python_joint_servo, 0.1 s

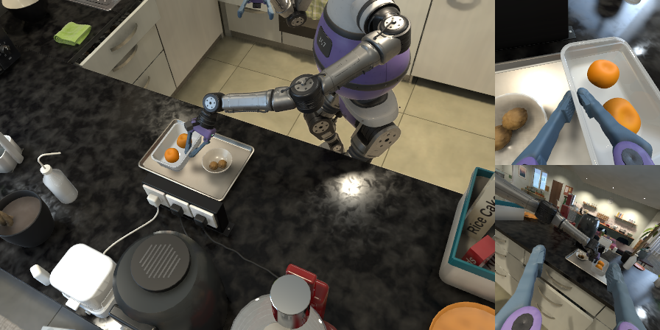R joints 13 19 1 138 -98 70 -30, 394 -107 292, 37 92 -7, 92 -37 12, 100. L joints 77 14 -93 46 -138 56 95, 773 224 46, 64 26 -72, 60 -75 26, 2. Torso joints 255. Camera 735 1185 1232, -10 -57 -81, -95 30 -10
right.servo_j([0.228, 0.333, 0.024, 2.406, -1.716, 1.228, -0.523])
right.gripper.move(0.100)
left.servo_j([1.345, 0.251, -1.631, 0.810, -2.402, 0.983, 1.667])
left.gripper.move(0.002)
torso.move(0.255)

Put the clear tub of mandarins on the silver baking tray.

right.servo_j([0.227, 0.333, 0.025, 2.406, -1.715, 1.228, -0.525])
left.servo_j([1.334, 0.249, -1.633, 0.804, -2.413, 0.969, 1.679])
left.gripper.move(0.000)
